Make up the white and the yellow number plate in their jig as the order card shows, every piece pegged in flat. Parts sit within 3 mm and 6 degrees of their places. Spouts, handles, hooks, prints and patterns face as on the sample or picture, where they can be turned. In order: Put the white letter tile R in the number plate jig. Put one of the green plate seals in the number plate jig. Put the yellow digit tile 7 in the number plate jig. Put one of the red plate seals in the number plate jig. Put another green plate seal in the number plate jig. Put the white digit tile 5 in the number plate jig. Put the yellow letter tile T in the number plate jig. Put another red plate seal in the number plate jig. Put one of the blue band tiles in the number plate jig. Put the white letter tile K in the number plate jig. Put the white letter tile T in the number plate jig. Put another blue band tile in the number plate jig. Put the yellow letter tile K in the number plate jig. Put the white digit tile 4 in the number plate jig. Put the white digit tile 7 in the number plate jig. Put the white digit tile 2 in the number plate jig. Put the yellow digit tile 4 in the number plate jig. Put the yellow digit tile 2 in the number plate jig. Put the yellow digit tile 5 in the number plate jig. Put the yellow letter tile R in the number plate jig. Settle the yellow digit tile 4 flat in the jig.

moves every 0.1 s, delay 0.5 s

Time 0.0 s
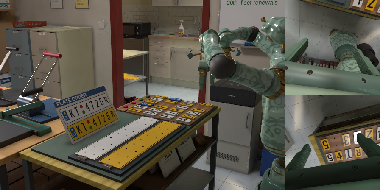C515 R613594682500600500445500416110e665540732 L577588607500600500554500584110e576550537

hold
R501497500 L501497500
R501490499e503490498 L501490499e503489499
R501482499e505481496 L502482499e506479498
R502475499e506477495 L502476499e507474498
R502475499e505478495 L502475499500500501500e506475499
R500477500500500501500e505478495 L500477500e505476499
R500480500e504479496 L500480500e504478499
R501480500e503478495 L500479500e504477499
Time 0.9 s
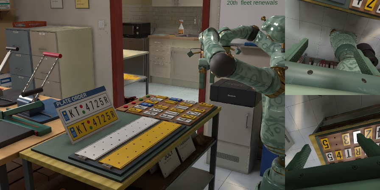C515 R613591682500600500445500416110e666538731 L577585607500600500554500584110e577548536

R500478500e503477494 L500478500e505475500
R500480500e502479495 L500480500e504477500
R500485500500500499500e501482496 L500484501e503479499
R499490500e500486498 L500490501500500499500e502484499
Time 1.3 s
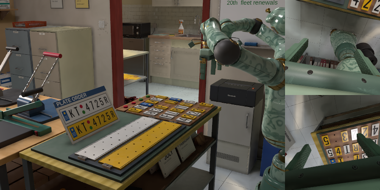C515 R613580682499600500445500416110e668528729 L578574606499600500554500584110e580536536

R499496500 L499497500e501493500
hold
R500500501
hold
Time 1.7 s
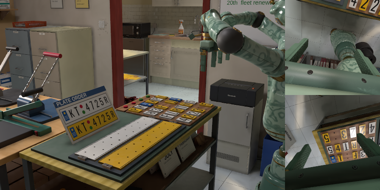C515 R613572682499600500445500416110e670518727 L577565606499600500554500584110e582526536

hold
B500500501
B502501506
B505502514
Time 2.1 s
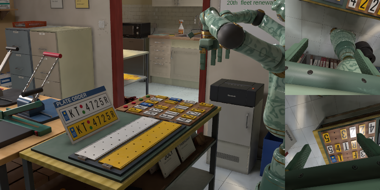C515 R613570682500600500445500416110e670515726 L577564607500600500554500584110e582522536

B509503522
B512504529
B514505537
B516506544
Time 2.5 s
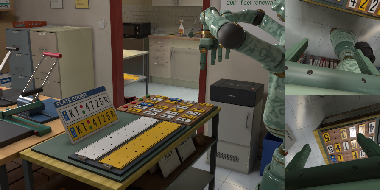C515 R613570682500600500446500416110e670515726 L577564606500600500553500585110e582522536

B519506550
B521507556
B523509561
B524510564
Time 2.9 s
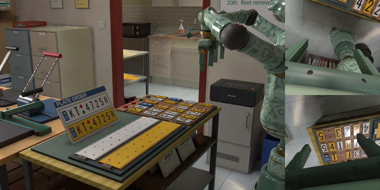C515 R603570677500600500452500412110e659515726 L573564599500600500547500588110e584522530

B525510567
B526510571
B527510572
B527510572
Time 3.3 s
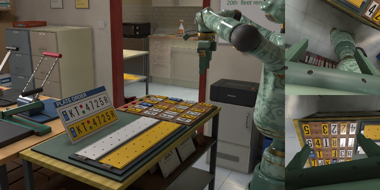C515 R585570665500600500467500406110e634515721 L568564583500600500532500595110e589522517

B527510572
B527510571
B526510569
B524510565
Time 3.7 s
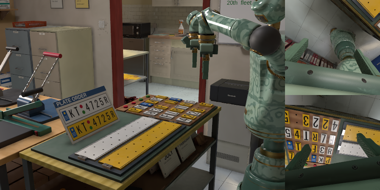C515 R565570643500600500487500401110e602515709 L566564560500600500512500599110e599522500

B523509561
B521508556
B519507551
B517506545
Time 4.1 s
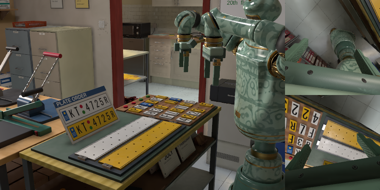C515 R549570617500600500509500400110e570515690 L568564536500600500490500599110e614522485

B515505539
B512504531
B509503523
B506502515
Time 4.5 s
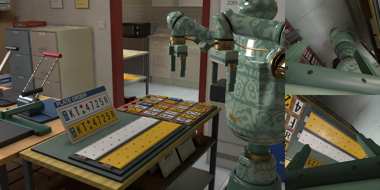C515 R540570593500600500527500404110e547515668 L574564516500600500472500596110e629522475

B503501508
hold
hold
hold
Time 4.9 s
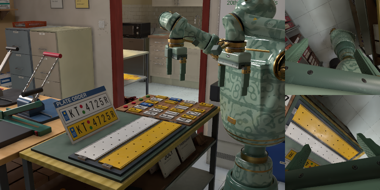C515 R537570578500600500537500407110e535515651 L579564505500600500462500592110e639522470

hold
R499502502500502500480
R497505507500505500500
R492510517500513500500
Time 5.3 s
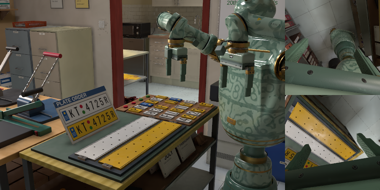C515 R537570575500600500539500408110e532515647 L580564504500600500460500591110e642522469

R487514527500521500500
R483519537500529500500
R481522545500534500500
R481526548500536500500
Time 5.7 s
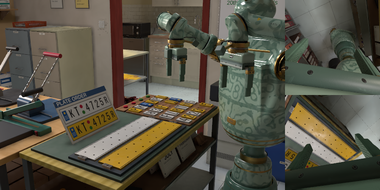C515 R537571576500600500538500408102e532515648 L580564504500600500460500591110e642522469

R481528549500537500500
R482531549500538500500
R484533549500537500500
R486535550500537500500
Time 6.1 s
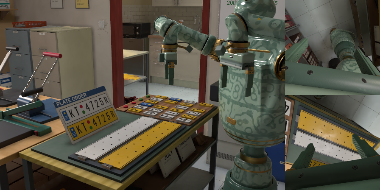C515 R530578589500600500502500400090e530520659 L580564504500600500460500591110e642522469

R487535550501537500500
R488535550501537500500
R489535550500537500500
R490535551500538500500
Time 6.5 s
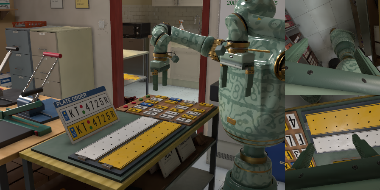C515 R522591611500600499448499415090e531530680 L580564504500600500460500591110e642522469

R492534552501538500500
R494533552501537500500
R494531550500536500500
R495529548500535500500
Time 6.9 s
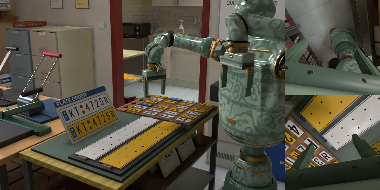C515 R516607633500600500410500456090e539542699 L580564504500600500460500591110e642522469

R497528543500531500500
R499526531500523501500
R500523519501514501500
R500516509501506500500
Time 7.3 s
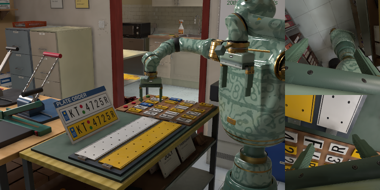C515 R513622656500600500401500512090e552551712 L580564504500600500460500591110e642522469

R500510503500502500500
R500505500
hold
hold
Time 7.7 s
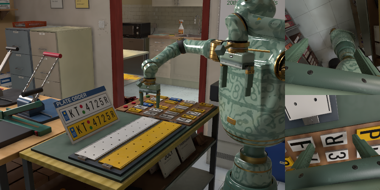C515 R512635673500600500414500551090e561555719 L580564504500600500460500591110e642522469

R500499500
hold
hold
R502502501
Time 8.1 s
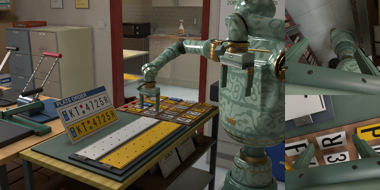C515 R512639674500600500416500554090e561555719 L580564504500600500460500591110e642522469

R505504503
R505507503
R504509502
R502511501
R501511500
R500508500
R500504500500500500460
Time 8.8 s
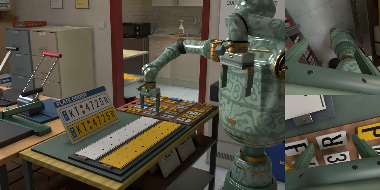C515 R513640675500600500416500554090e562555719 L580564504500600500460500591110e642522469

R500502500500500500460
R501500500500500500460
R501500500500500500490
R500500501500500500490
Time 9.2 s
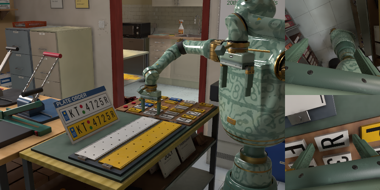C515 R514644675500600500416500554090e561556719 L580564504500600500460500591110e642522469

R500497501500500500490
R500493500
R500488499
R500485500500501500500
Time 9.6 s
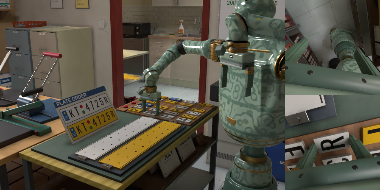C515 R514645675500600500416500554075e560556718 L580564504500600500460500591110e642522469

R500483498500507500500
R500483495500514500500
R500487492500525500500
R499491489500534499500
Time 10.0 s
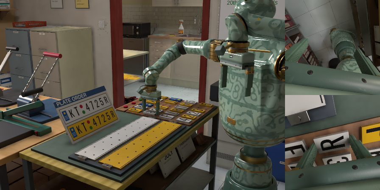C515 R514643675500600500416500554075e561556719 L580564504500600500460500591110e642522469

R498495487500540499500
R498499486500542499500
R499500486500543500500
R499499486500544500500e489498494
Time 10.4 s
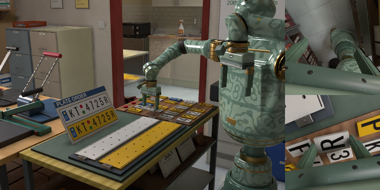C515 R514636674500600500425500567075e563555720 L580564504500600500460500591110e642522469

R499499486500544500500e489496493
R498499486500544499500e489496493
R498500486500544499500
R498500486500544500500
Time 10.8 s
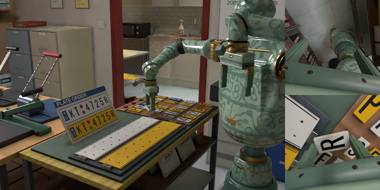C515 R513635668500600500477500597075e559555718 L580564504500600500460500591110e642522469

R499500486500544500500
R499499486499544500500
R498499486499544499500
R498499487500543499500
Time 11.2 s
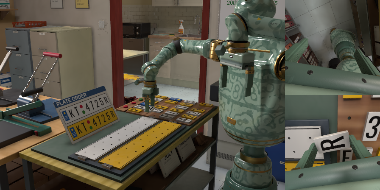C515 R512635662500600500542500591075e555554715 L580564504500600500460500591110e642522469

R498500486500544499500
R499501486500544500500e491500492
R499502487500541500500
R499503488500536500500
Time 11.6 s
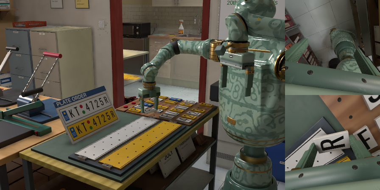C515 R511635656500600500585500552075e550555711 L580564504500600500460500591110e642522469

R499504492500527499500
R500504495500517500500
R500504498500508500500
R500503499500503500500
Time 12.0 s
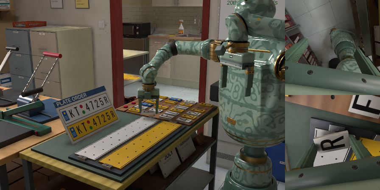C515 R510635649500600500598500480075e546555708 L580564504500600500460500591110e642522469

R500501500
hold
hold
hold
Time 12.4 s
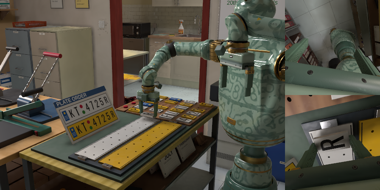C515 R510637646500600500585500448075e544557705 L580564504500600500460500591110e642522469

hold
R499500499
R498501498
R499502498
R500502498
R500503499
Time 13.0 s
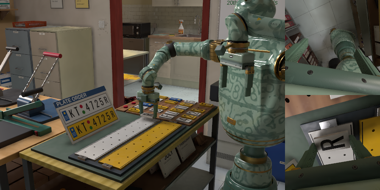C515 R510638646500600500584500446075e543557704 L580564504500600500460500591110e642522469

R500504500
R500505501
R500505501
R500505500
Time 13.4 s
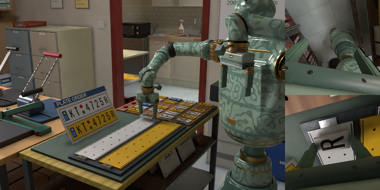C515 R509639645500600500584500446075e543558704 L580564504500600500460500591110e642522469

R501505500
R501506499
R500507500
R500508500
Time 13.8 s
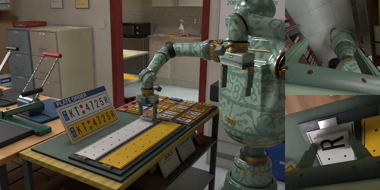C515 R509641645500600500584500446075e542558703 L580564504500600500460500591110e642522469

R500509500
hold
hold
R500505500
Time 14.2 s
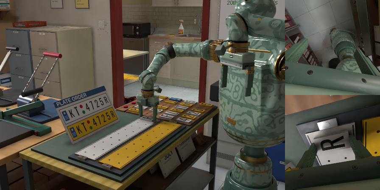C515 R509643645500600501584500446075e542559703 L580564504500600500460500592110e642522469

R500501500499500499513
R500500500
hold
hold
hold
